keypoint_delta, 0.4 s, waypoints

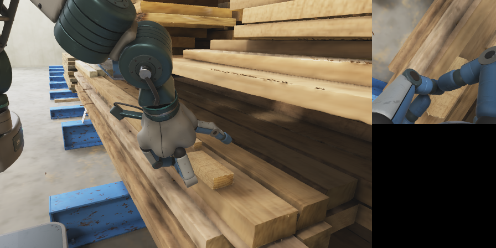R -13 243 490, 15 87 48, 89 -33 31, 87, tips 0 11 143, 20 0 125, 0 117 142, -20 0 125. Camera 938, 1 30 95, 100 -2 0

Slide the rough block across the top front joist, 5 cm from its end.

R509514508495502498507498500t500500500i500500500m500507496r500500500
